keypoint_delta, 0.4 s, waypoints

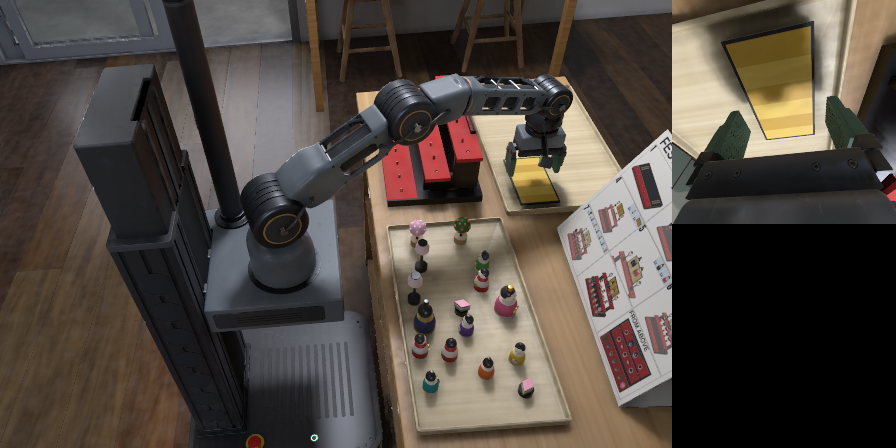R 402 902 1041, 0 100 0, -100 0 -6, 94. Base. Camera 962, -4 72 70, 100 6 0

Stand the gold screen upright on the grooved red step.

R503536500500500499500500501 B500500500
